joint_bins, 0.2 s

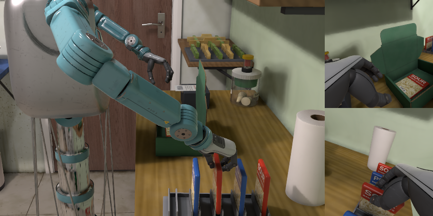R joints 34 84 -71 91 118 -11 -2, 412 -458 149, 9 43 -90, 98 -21 0, 10, tips 15 32 124, 20 56 125, 3 57 125. L joints 28 74 -63 114 92 -10 4, 379 221 182, 0 -57 -82, -93 30 -21, 44, tips 15 -17 125, 21 -76 125, 4 -76 125. Torso joints 546. Base. Camera 62 -1384 702, 19 91 -37, 98 -20 1

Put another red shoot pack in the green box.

138 144 130 146 106 121 157 0 128 128 128 128 128 128 128 128 128 128 128 128 128 127 128 129 116 128 128 128 128 128 128 128 128 128 128 128 128 128
